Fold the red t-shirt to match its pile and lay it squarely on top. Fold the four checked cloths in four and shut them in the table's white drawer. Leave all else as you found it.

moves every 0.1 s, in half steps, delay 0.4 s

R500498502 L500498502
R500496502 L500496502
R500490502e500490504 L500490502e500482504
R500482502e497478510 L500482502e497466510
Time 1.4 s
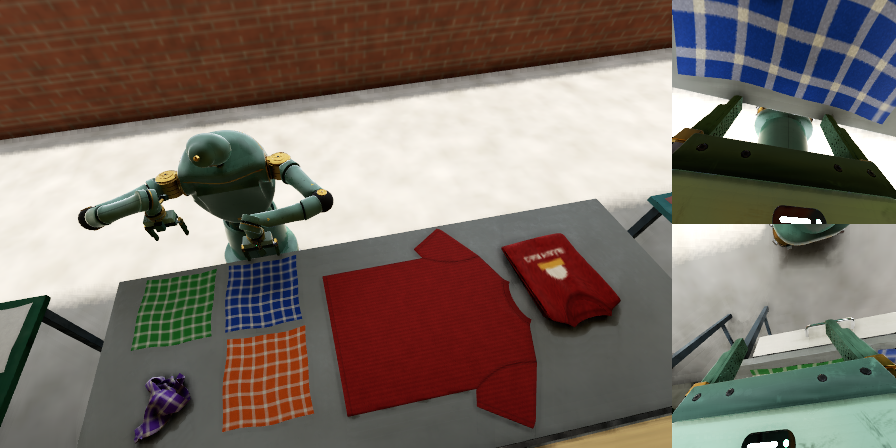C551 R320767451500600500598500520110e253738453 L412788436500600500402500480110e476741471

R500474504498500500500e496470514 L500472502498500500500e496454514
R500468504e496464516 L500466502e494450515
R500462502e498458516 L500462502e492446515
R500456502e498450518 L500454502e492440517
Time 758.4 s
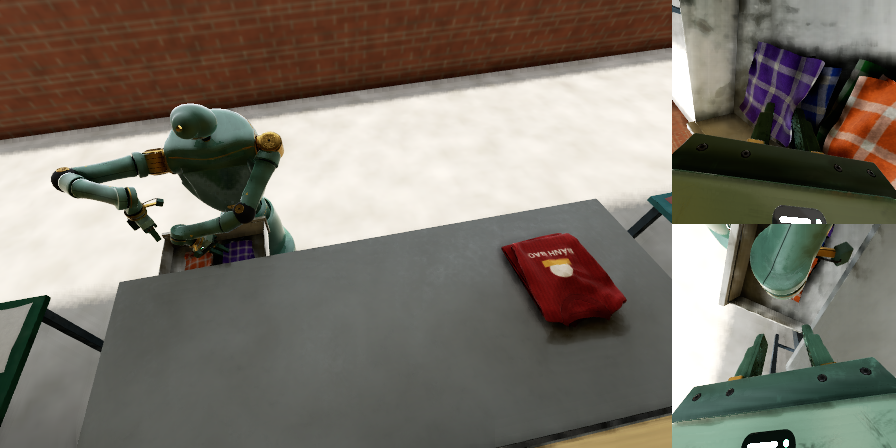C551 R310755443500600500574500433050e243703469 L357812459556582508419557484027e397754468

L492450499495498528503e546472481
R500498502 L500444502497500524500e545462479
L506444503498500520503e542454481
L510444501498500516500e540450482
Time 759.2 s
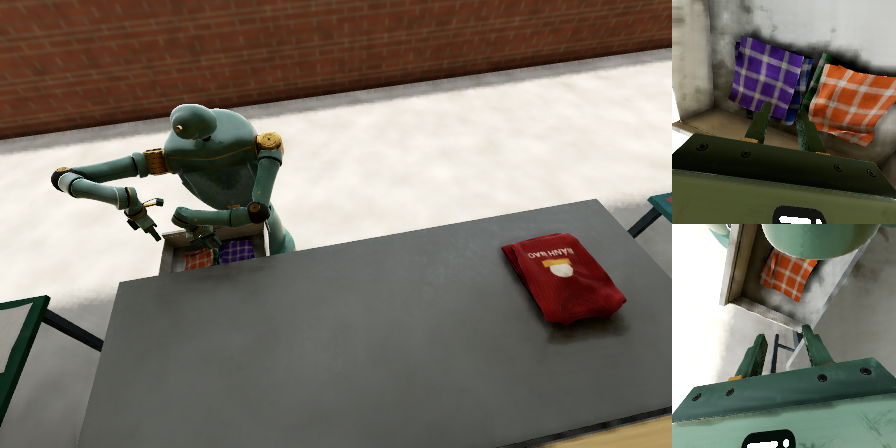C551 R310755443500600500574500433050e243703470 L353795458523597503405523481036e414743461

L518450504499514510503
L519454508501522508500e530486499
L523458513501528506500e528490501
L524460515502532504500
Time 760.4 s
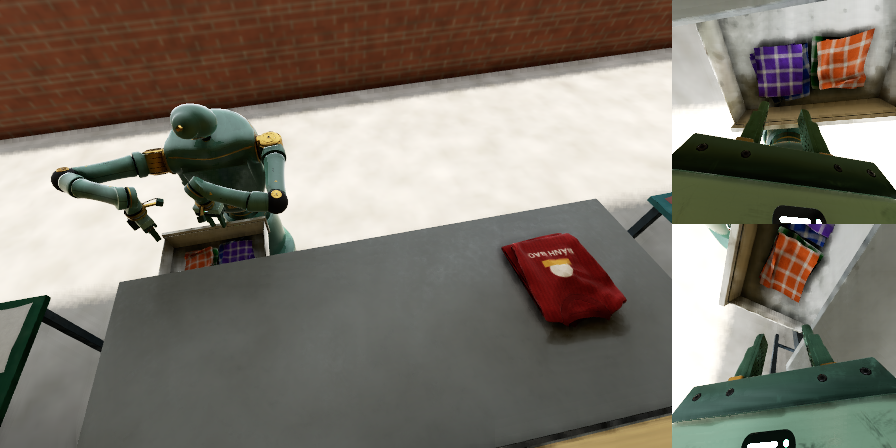C551 R310755443500600500574500433050e243703470 L367765465502600500403502525045e437728460

hold
hold
L500498502500500500500
hold
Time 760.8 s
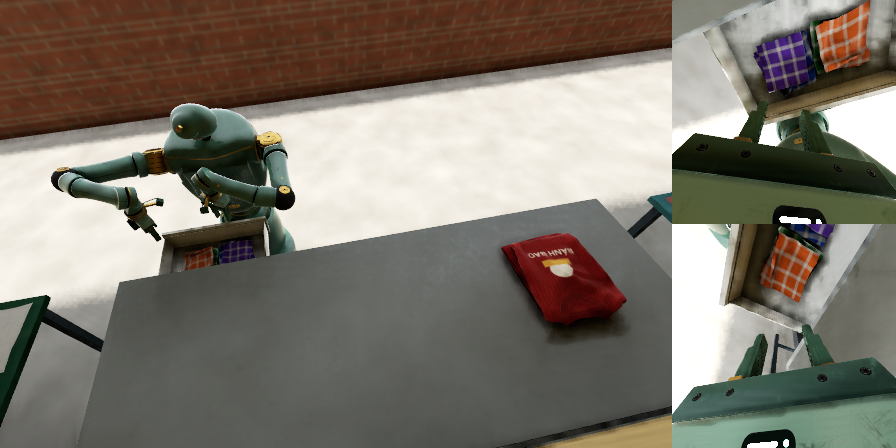C551 R310755443500600500574500433050e243703470 L372760469500600500407500537045e442726462

B495498500
L500500500 B486494500
B475489500
B465484500
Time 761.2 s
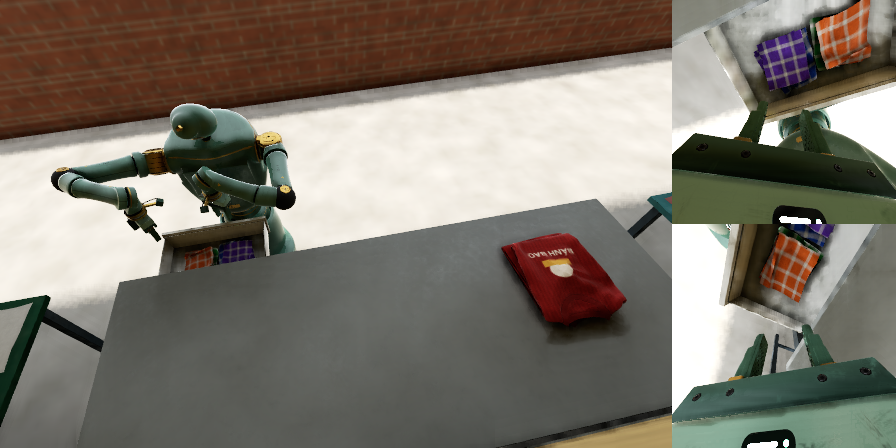C551 R310755443500600500574500433050e243703470 L372760469500600500407500537045e442725462

B457480500
B451478500
B446476499
B444475499
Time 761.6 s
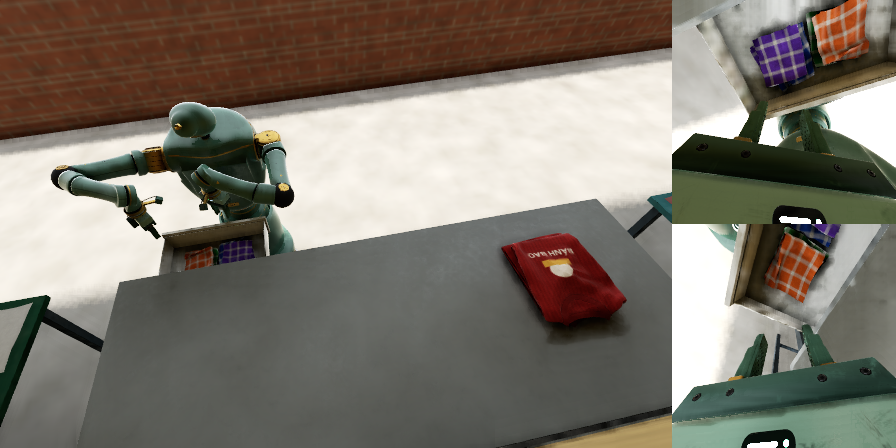C551 R304755451500600500574500433050e238703478 L367760477500600501407500537045e436726470

B443474500
B444475500
B448477500
B454480499
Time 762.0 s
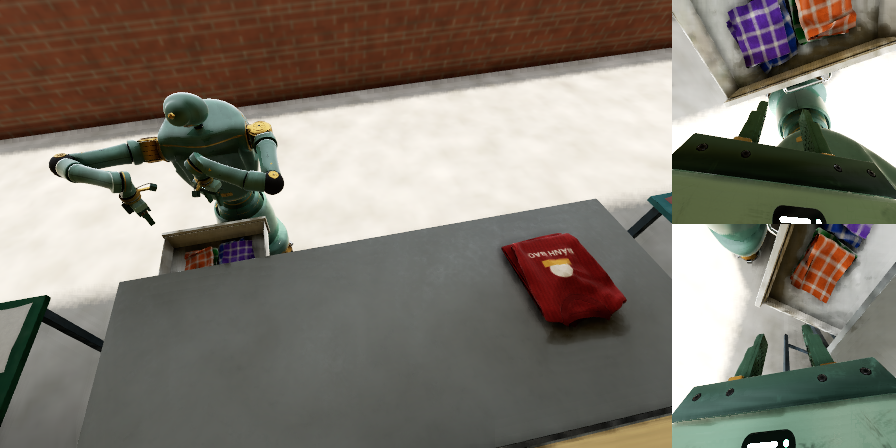C551 R293755468500600500574500433050e224703498 L355760495500600500407500537045e423726490

B462483499
B471487500
B481491500
hold
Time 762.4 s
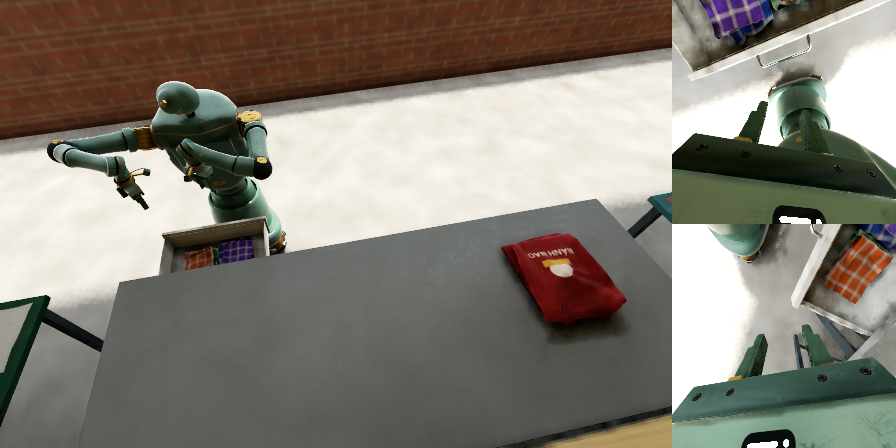C551 R278755491500600500574500433050e211703518 L340760517500600500407500538045e410726510

hold
hold
hold
hold
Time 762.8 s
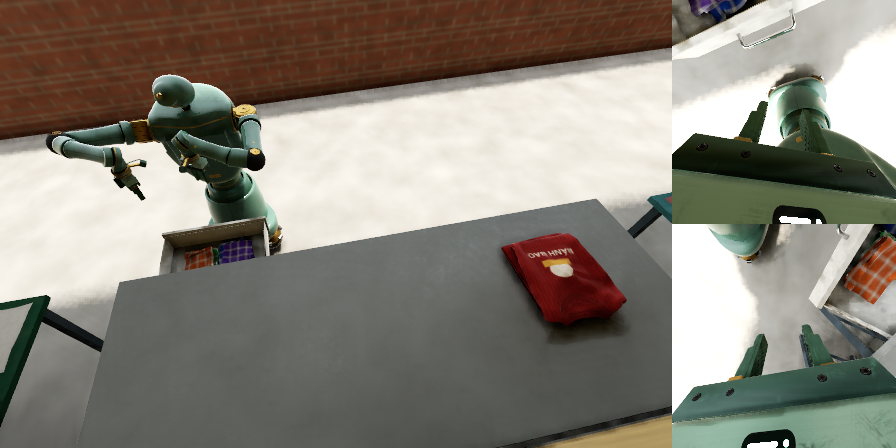C551 R273755499500600500574500433050e206703526 L335760525500600500407500538045e404726517

hold
hold
L502504498496506498497
L505508494490510497493e502494500
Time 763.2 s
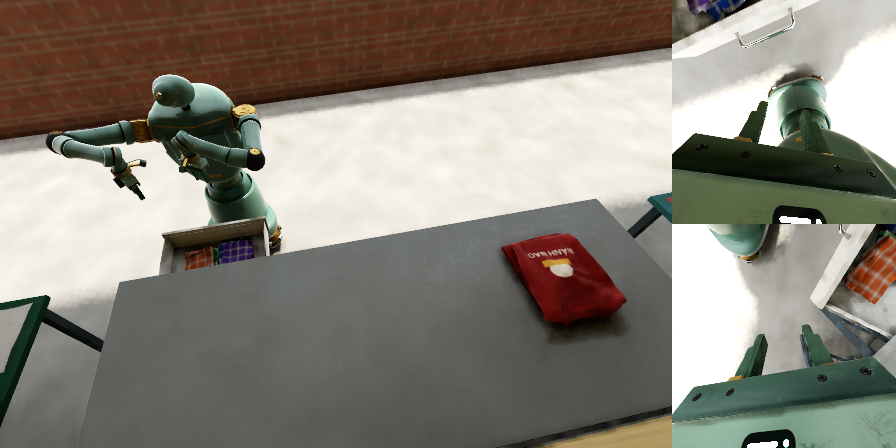C551 R273755499500600500574500433050e206703526 L335760525500600500407500538045e404726517

L508516487485518494500e504490500
L512522483479522492489e504492500
L512526481477524489500
L510526483477526491485
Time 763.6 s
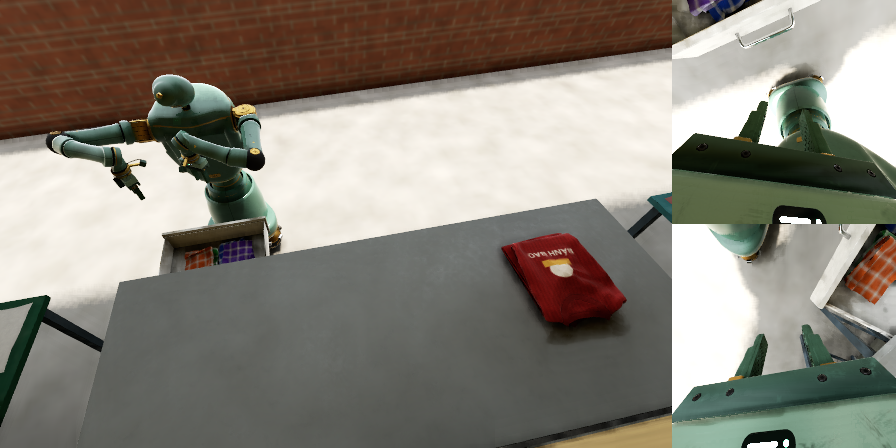C551 R273755499500600500574500433050e206703526 L335761524501600499408502540045e405725517

L510528481479526492500
L510528481479524492495
L508530481477524489500
L506530479477526489496e502522504
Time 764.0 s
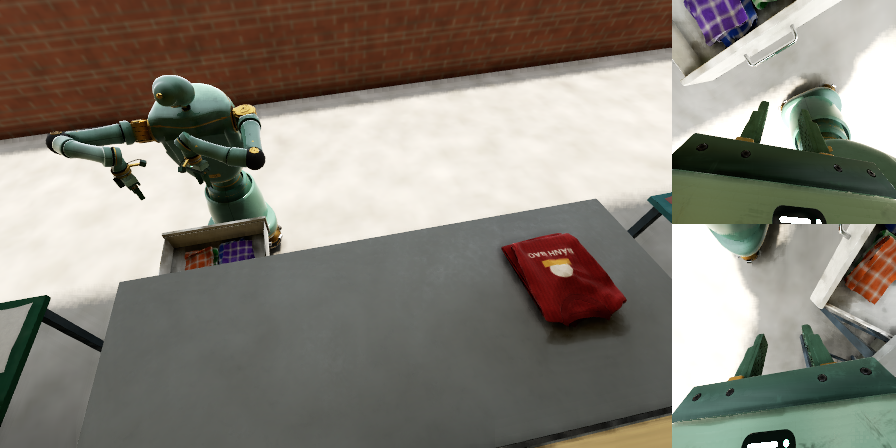C551 R273755499500600500574500433050e206703526 L337766521506598483416514553030e405726517

L505532478477526491500e506528505
L505532478477524491496e506530505
L504534480479522488500e500522502
L505534478478522483496e494510501
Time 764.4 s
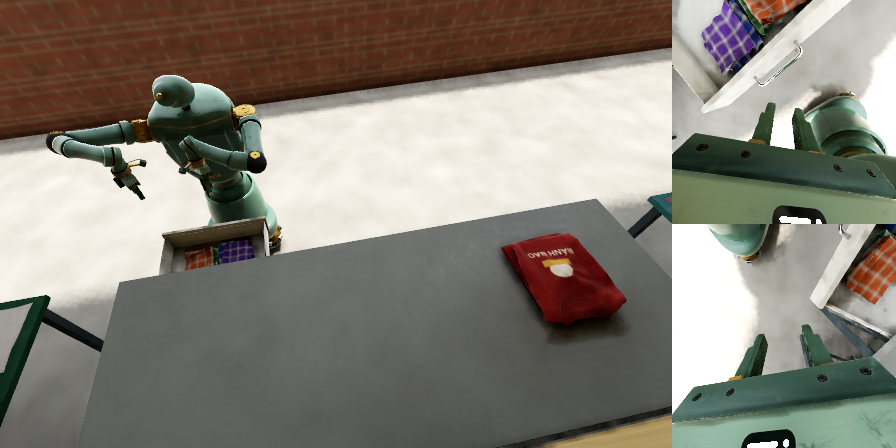C551 R273755499500600500574500433050e206703526 L339772516508594467428528564021e405732518

L505536478478520481500e492508499
L505538478478520481497e490512499
L505540476480520480500
L503542476480520480500
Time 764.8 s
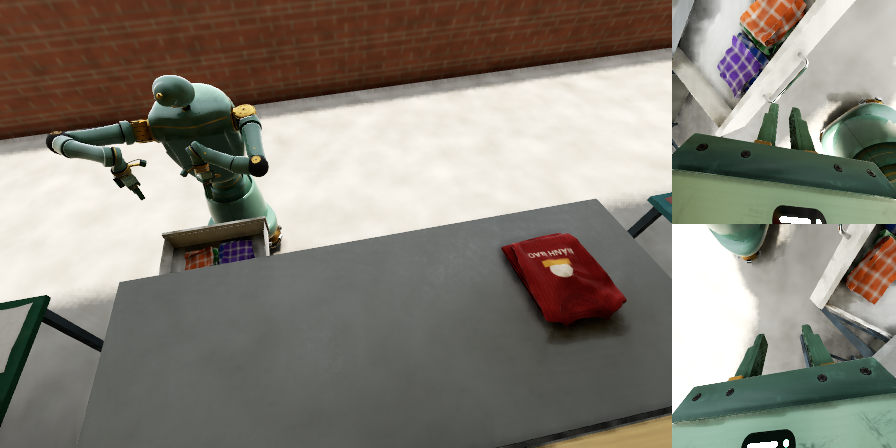C551 R273755499500600500574500433050e206703526 L340780511508586449445546569013e406736518

L503542476478518481500
L503544476478518481490
L505544476478520481500
L505544476480520482500
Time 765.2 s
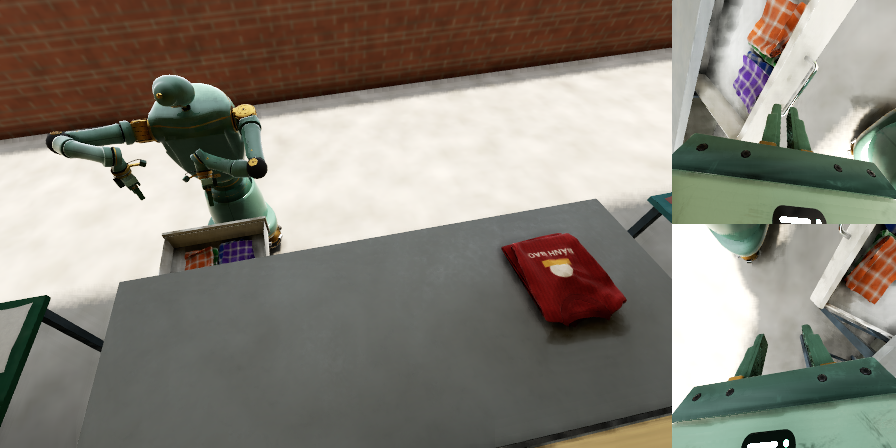C551 R273755499500600500574500433050e206703526 L341787506512577437461562568010e404742519

L502538482484516484500
L500528486487510488500
L501516494493506493500
hold
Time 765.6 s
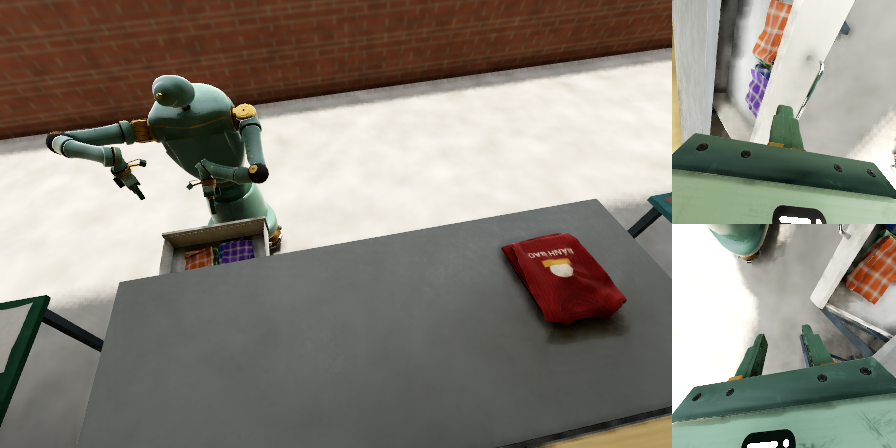C551 R273755499500600500574500433050e206703526 L342797501512564424479576562000e404750521

hold
L500498500
hold
L501500494
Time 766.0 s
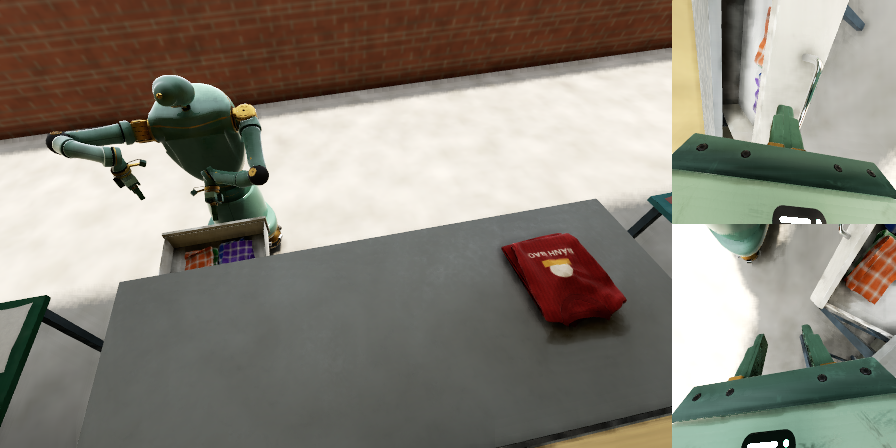C551 R273755499500600500574500433050e206703526 L342802498511557419489582556000e403751522

L501500490498500502500
L501502488
L501502488498500500500
L502502486498500500500
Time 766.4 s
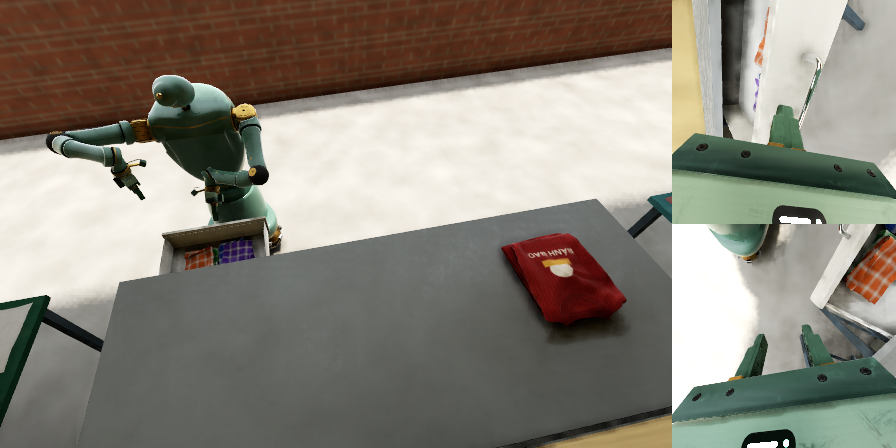C551 R273755499500600500574500433050e206703526 L342802498511557419489582556000e403751522

L502500486496500500500
L501500488
L501502488498500500500
hold
